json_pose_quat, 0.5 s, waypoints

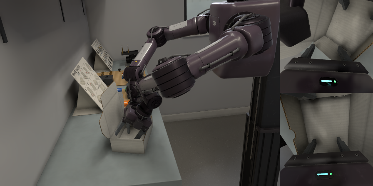R 481 -20 876, 3 17 -98, 99 -15 0, 70. L 513 108 932, 59 3 -81, -80 -15 -58, 80. Base. Camera 357 945 1476, 9 -92 -38, -99 -6 -8
{"right": {"position": [0.481, -0.020, 0.876], "rotation": [0.055, -0.756, -0.649, -0.067], "gripper": 0.070}, "left": {"position": [0.513, 0.108, 0.932], "rotation": [0.212, -0.725, 0.616, -0.223], "gripper": 0.080}, "base": [0.000, 0.000, 0.000]}

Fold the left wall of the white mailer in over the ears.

{"right": {"position": [0.480, -0.022, 0.863], "rotation": [0.049, -0.756, -0.649, -0.072]}, "left": {"position": [0.516, 0.115, 0.921], "rotation": [0.221, -0.690, 0.660, -0.200]}}
